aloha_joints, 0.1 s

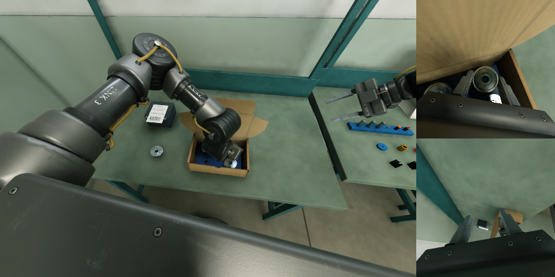R joints 103 51 -110 76 -53 42 10, 614 -336 211, 11 64 -76, -86 -32 -39, 61. L joints 91 0 -118 117 -64 -46 -1, 471 -5 51, 53 -23 -82, -41 -91 0, 54. Torso joints 785. Base. Camera 120 16 610, 55 13 -82, 23 -97 0
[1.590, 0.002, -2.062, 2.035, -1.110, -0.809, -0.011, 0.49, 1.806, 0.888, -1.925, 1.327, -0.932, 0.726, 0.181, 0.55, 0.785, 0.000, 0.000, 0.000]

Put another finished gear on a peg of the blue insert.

[1.564, 0.007, -2.073, 2.014, -1.087, -0.830, -0.045, 0.40, 1.806, 0.886, -1.926, 1.325, -0.932, 0.728, 0.180, 0.55, 0.785, 0.000, 0.000, 0.000]
